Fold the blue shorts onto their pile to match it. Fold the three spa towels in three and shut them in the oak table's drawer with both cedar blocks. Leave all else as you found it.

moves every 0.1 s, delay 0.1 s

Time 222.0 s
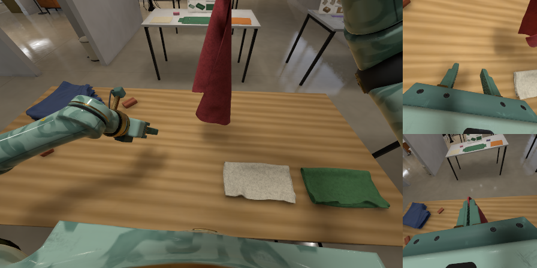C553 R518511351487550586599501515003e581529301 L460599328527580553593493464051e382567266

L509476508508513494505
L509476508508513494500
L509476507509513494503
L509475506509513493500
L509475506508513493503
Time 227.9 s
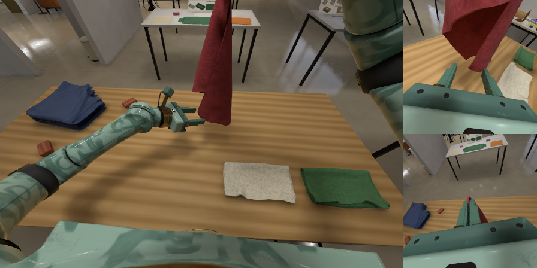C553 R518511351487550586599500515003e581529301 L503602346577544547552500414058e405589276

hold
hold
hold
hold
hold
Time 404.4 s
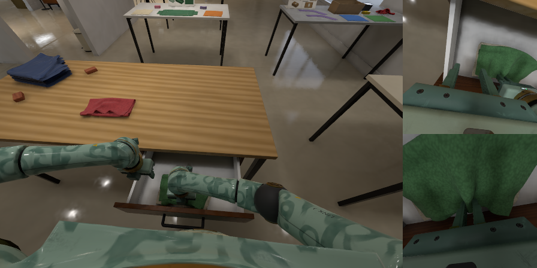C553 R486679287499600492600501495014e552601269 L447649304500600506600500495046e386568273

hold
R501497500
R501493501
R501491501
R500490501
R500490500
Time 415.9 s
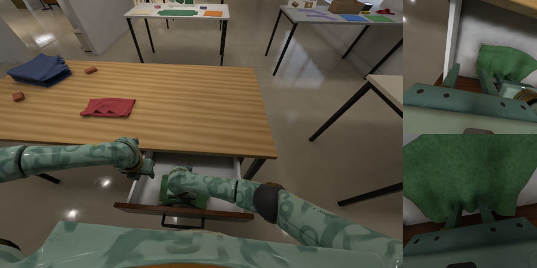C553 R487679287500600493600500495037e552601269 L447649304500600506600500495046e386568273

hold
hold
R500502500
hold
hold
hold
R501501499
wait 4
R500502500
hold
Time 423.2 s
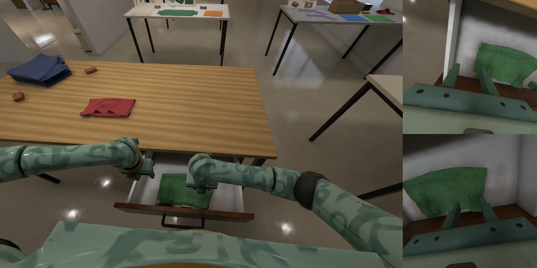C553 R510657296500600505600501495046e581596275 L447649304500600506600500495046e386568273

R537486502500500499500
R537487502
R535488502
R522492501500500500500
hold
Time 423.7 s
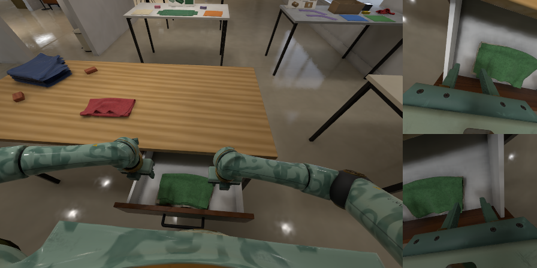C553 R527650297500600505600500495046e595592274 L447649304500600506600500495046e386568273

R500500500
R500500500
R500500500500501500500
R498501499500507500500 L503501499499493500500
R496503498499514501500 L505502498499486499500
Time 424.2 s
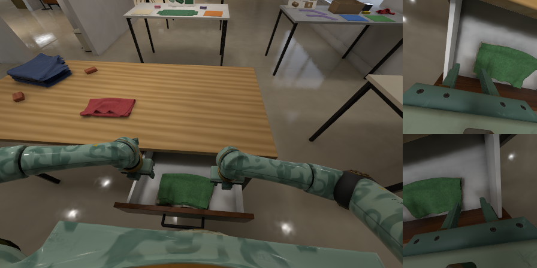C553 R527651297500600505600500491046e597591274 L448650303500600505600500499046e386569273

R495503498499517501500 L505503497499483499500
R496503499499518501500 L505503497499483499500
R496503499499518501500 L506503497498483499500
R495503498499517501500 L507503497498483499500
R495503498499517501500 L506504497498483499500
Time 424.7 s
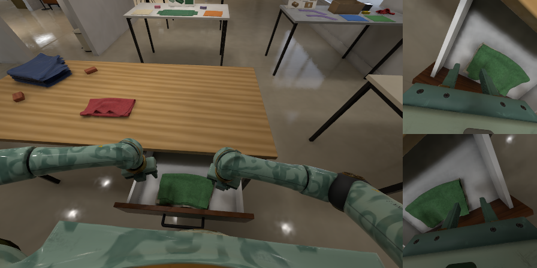C553 R525652296499600503593502462046e595593273 L450651302501600503596498527046e388571274

R495503498499518501497e495507495 L506504497499482499497
R495503499499518502500 L506503498499483499500
R495503498499517502500 L506503498499483499500
R495503498499517501500 L505503498498483499500
R495503498499517501500 L506503497498483499500
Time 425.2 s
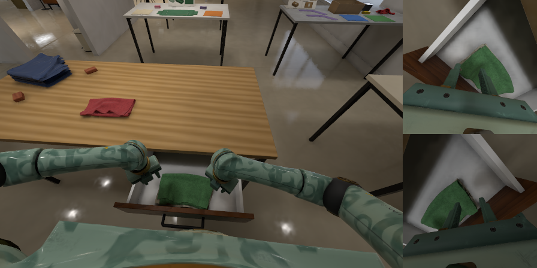C553 R522654295498600502573503432043e592596271 L454653301502600501581498559043e390574274

R495503499499517501500 L506503497499483499500
R495503499499517501500 L506503497499483499500
R495503499499518501500 L506503498499483498500
R495503498499518501500 L506504498499483498500
R495503498499517502500 L506504497498483499500
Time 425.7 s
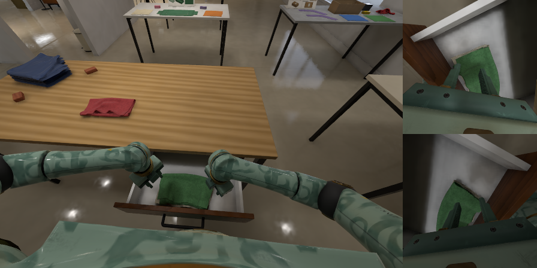C553 R520656295496600500547502412043e590598269 L457656300505600500557497582043e392576274

R495502499499517502500 L506503498498483499497
R495502499499517501500 L506503498499482499497
R495503498499517501500 L506503497499483499500
R495503498499518501500 L506503497498483499500
R495503499499518501497 L506503498498483499500
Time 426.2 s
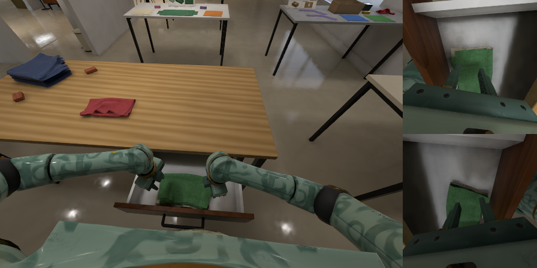C553 R517658294493600500516501401043e588601267 L460657299507600499528499596040e393579274

R494504500499517501500 L507504498499483499500
R493506499499516502500 L508507497499484499500
R491509499500510501500 L509510497499490499500
R490512499 L511512497
R489515499 L512514496
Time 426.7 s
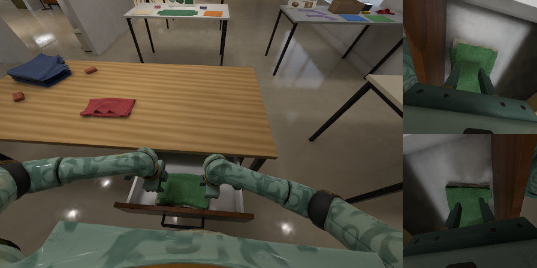C553 R513662294492600501494500400040e584603265 L465662298508600499506501600040e397583274

R488517499 L512516497
R488516500 L512516497
R490515500 L511515497
R493513500 L508514498
R497512499 L504512499
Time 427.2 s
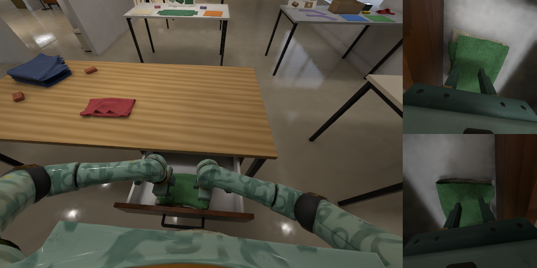C553 R507671294492600501494500400040e577605264 L471671296508600499507501600040e403589274

R499511499 L502511499
R500510500 L500510499
R500510500 L500510499
R500509500 L500509500
R500505500 L500505500
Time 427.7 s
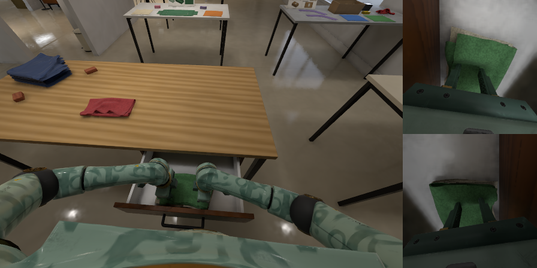C553 R507676294492600501494500400040e576606263 L471676296508600499507501600040e405591273

hold
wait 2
R500501500 L500500500
L500501500
R500502499 L500502500
L500502500
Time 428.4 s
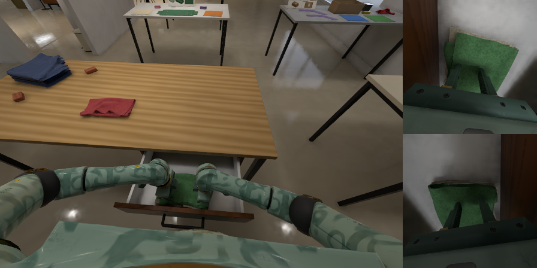C553 R507677294492600501494500400040e575606263 L471677296508600499507500600040e406592273

R500502500 L500502500
L500502499
R500502500 L500502499
L500502500
L500502500
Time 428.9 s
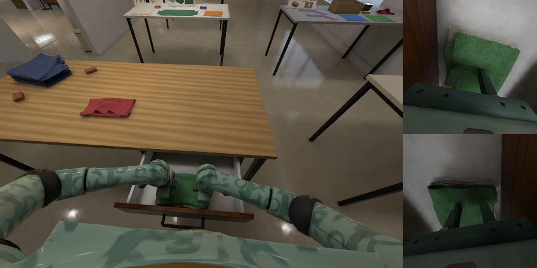C553 R507678294492600501494500400040e575606263 L471678296508600499507500600040e406592273

R500501500
L500502500
R500502500
hold
hold
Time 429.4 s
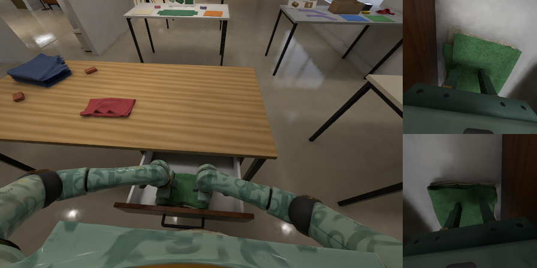C553 R507679294492600501494500400040e575606263 L471679296508600499507500600040e406593273

L500501500
R500501500
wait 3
R500502500 L500501500
L500502500
hold
hold
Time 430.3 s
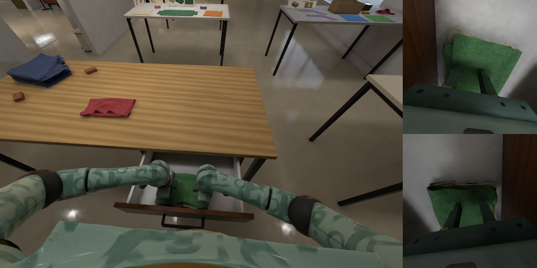C553 R507679294492600501494500400040e574606263 L471679296508600499507500600040e406593273

hold
hold
hold
hold
R500502500 L500502500
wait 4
R500501501 L500501501
R502501504500499500500 L501501503
R503501507500498500500 L501501505
R504501508500498500500 L501501507
R504501508500498500500 L500501507
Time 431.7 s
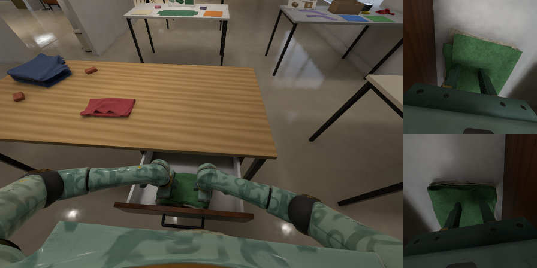C553 R508679295492600500496500400040e574606264 L471680298508600499507501600040e407593274

R504501508501498500500 L500501506
R504501508501498500500 L500501507
R504502507500498500500 L501501507
R504502507500498500500 L501501507
R504501508500498500500 L500501507
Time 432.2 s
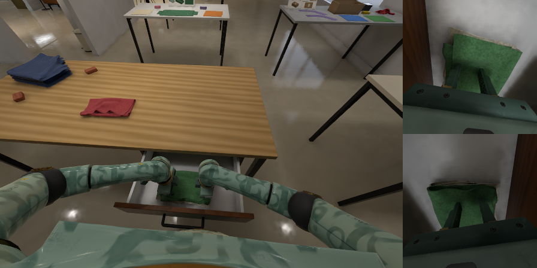C553 R509679299492600500499500400040e575605265 L471680300508600499507501600040e408593275

R504501508501498500500 L500501507
R504501508501498500500 L500501507
R504502508500498499500 L500500506
R505502508500498499500 L500501506
R505501507500498500500 L500501507
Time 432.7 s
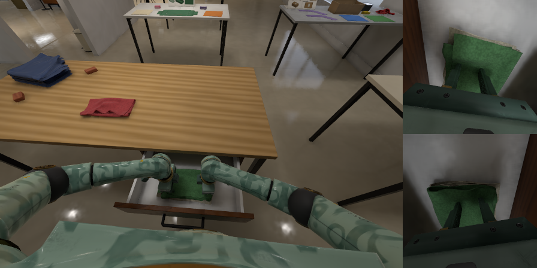C553 R511679303492600499504500400040e575604268 L471679304508600499507501600040e409592276

R505501508501498500500 L501501507
R505502508501498500500 L501501507
R504502508500498500500 L500501507
R504501506500498499500 L500501506
hold
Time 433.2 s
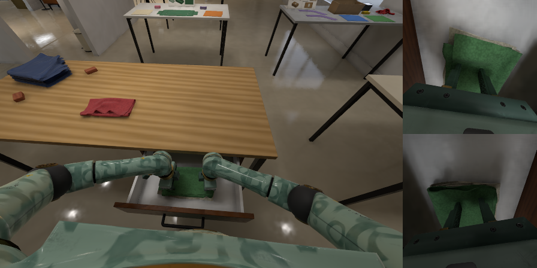C553 R512679306491600499508500400040e575602269 L472679306509600499507501600040e410592277

L499501502
R502502501
hold
R502499501500501500500 L499498501
R502494500 L499493501501499500500
R501490499501502500500 L499489500
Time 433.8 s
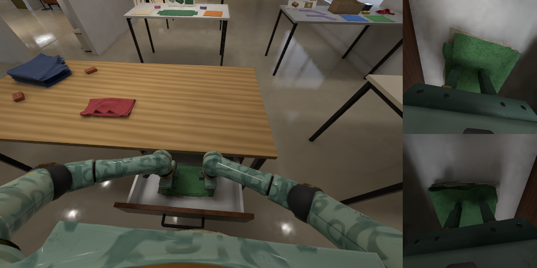C553 R512678307491600499508500400040e575602269 L472679307509600499507501600040e410592277

R499489496 L500488497501499500500
R497490492501502500506 L501489493502500500505
R494492489502504500500 L502491490503500500500
R492494487503506500504 L503494488503500500505
R491496486503506500500 L503496487503500500500
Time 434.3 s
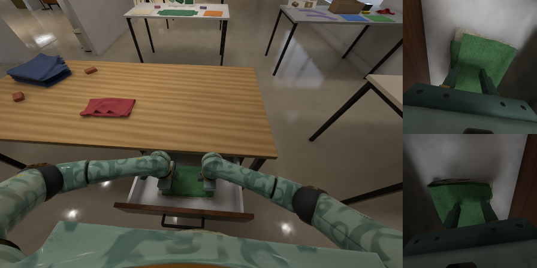C553 R510673302491600503501503400050e578603267 L472673303509600503506496600050e406591275

R492499487502504500500 L502499488502500500500
R494502489501502500500 L502502490
R496504492 L502504493
R497505495 L501504495
R499506497 L500505497
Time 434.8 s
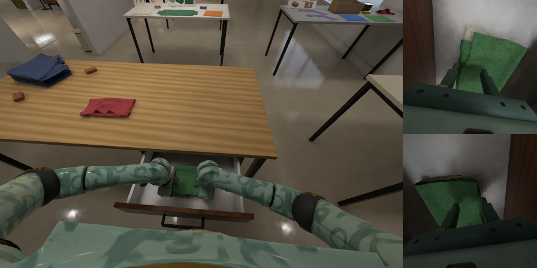C553 R507674297492599506497506400050e576605264 L473674298509599505506494600050e406592273

R499506498 L500506498
R499506499 L501507499
R500506500 L500507499
R501506500 L500506499
R500506500 L500506500501500500500
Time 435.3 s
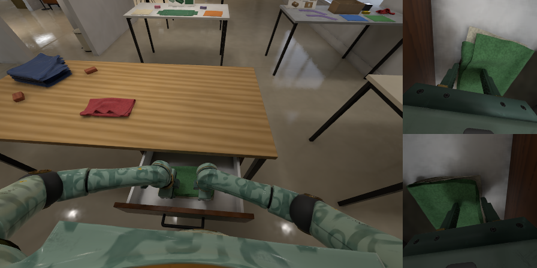C553 R507678297492599506497505400050e575606263 L473678298509599505506495600050e407593272

R500505500 L500505500
hold
hold
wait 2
R500500501500500500495 L500500501500500500495
R500500502500500500490 L500500503500500500490
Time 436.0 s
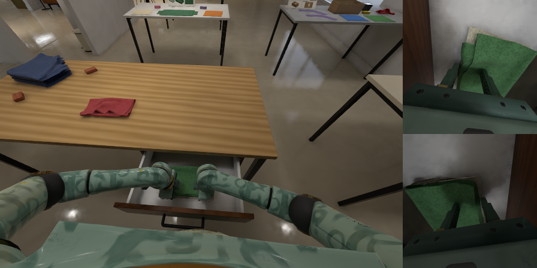C553 R507679297492599506497506400049e575606263 L473679298509599506506494600050e407594272

R500499502 L501499503
R500499502500500500495 L501499503500500500495
R500500503 L500500503
R500500503500500500495 L500500503500500500494
R500499503 L500499503
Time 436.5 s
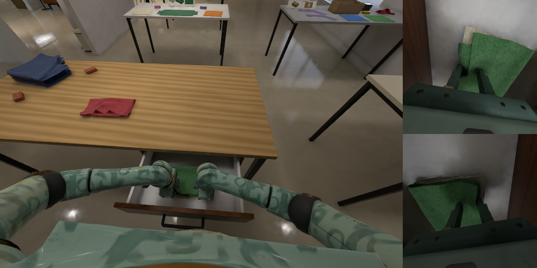C553 R507679298492599506497506400035e575606264 L474679299509599506506494600035e408594273

R500499503500500500495 L500500503500500500495
R500500503 L500500503
R501500503500500500495 L500500502500500500495
R501499503 L500499502
R501500503500500500490 L500500503500500500490
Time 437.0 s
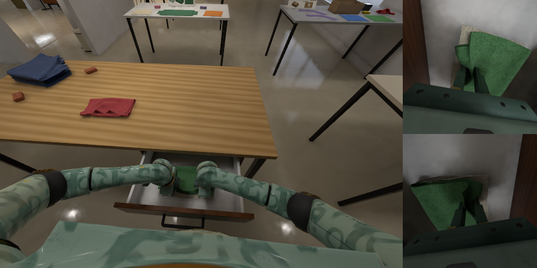C553 R507679300492599506497505400020e574605265 L474679301509599506506494600020e408593274

R500500503500500500490 L501500504500500500490
R501500504500500500494 L501500504500500500495
R501500503500500500494 L500500503500500500495
hold
hold
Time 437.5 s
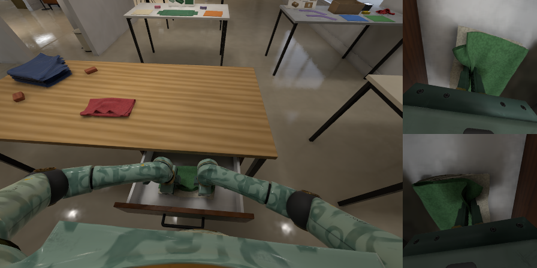C553 R507678302491599505497505400008e574605266 L474679303509599505506494600007e409593274

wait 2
R502498501 L500497501
R502494501 L499493501
R502491501 L499491501
R501490500 L499490501
R501491500 L499490501
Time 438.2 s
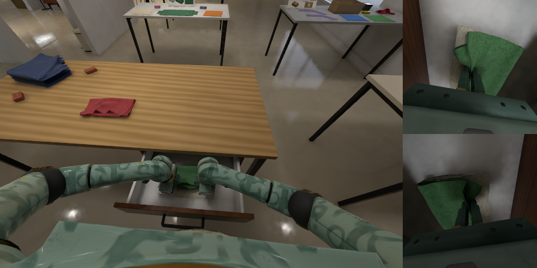C553 R508675302491599506497505400008e575604266 L473675303509599506506494600007e407592275

R501491501 L499490500
R502491501 L499490501
R502490500 L499490501
R502490500 L499490501
R501491501 L499491500
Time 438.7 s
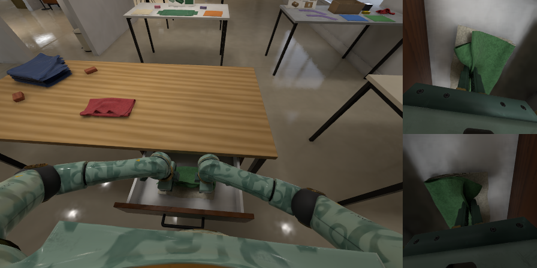C553 R508670302491599506497505400008e577604267 L473670303509599505506494600007e405590276

L499495500
R501498500500499499500
hold
hold
hold
R501504499 L499504498499500501500
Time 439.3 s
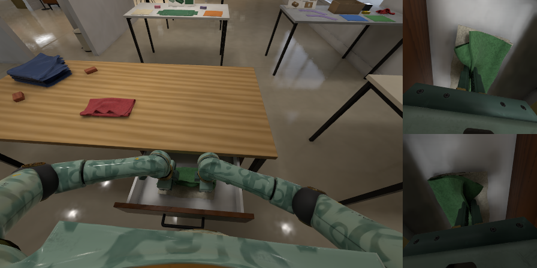C553 R508669302491599505498505400008e577603267 L473668304509599506506494600007e405589276

R500509497 L499509497
R500511497 L499511496
R500510497 L499510496
R500509496 L499509497
R500508496500501500505 L499509497500500501503
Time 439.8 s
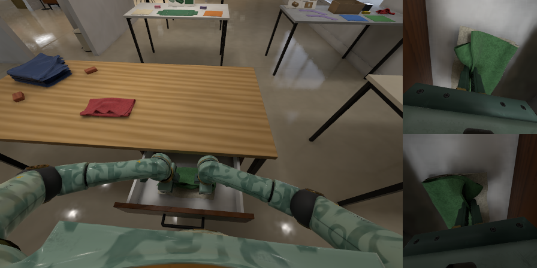C553 R508673301492600505498505400008e576604266 L473673302509600505506495600007e406591275

R500506497 L499506496
R499504497500500500507 L500504496500500500510
R499502496 L500502497
R499500496500500500509 L500501496500500500509
R500500495 L500500495
